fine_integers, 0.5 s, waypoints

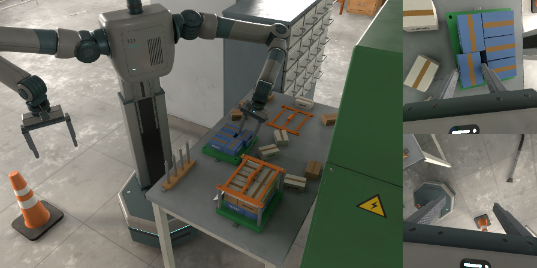R 382 -465 283, 0 0 -100, 0 -100 0, 128. L 421 350 67, -10 -24 -97, -84 -50 21, 62. Base. Camera 1507 -358 1070, -73 32 -61, 43 90 -4
38226,-46502,28269,-31400,-7,42,12800,42132,35045,6654,25151,-14052,440,6250,0,0,0

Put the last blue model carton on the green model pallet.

38184,-46451,28304,-31421,-12,38,12800,41311,34549,7433,24982,-13990,-2252,6245,-7,13,-5
